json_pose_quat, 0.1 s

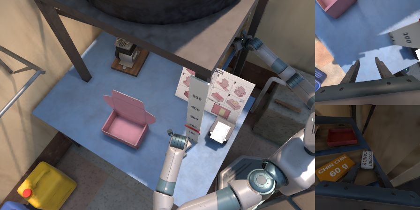R 883 -430 28, 78 -6 -62, -7 -100 0, 58. L 419 399 139, 0 0 -100, 0 -100 0, 60. Base. Camera 126 636 1548, 39 -21 -89, -59 -80 -7
{"right": {"position": [0.883, -0.430, 0.028], "rotation": [0.017, 0.899, -0.030, 0.437], "gripper": 0.058}, "left": {"position": [0.419, 0.399, 0.139], "rotation": [0.001, -1.000, 0.001, 0.002], "gripper": 0.060}, "base": [0.000, 0.000, 0.000]}

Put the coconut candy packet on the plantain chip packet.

{"right": {"position": [0.902, -0.431, 0.028], "rotation": [0.017, 0.898, -0.030, 0.438]}, "left": {"position": [0.419, 0.399, 0.138]}}
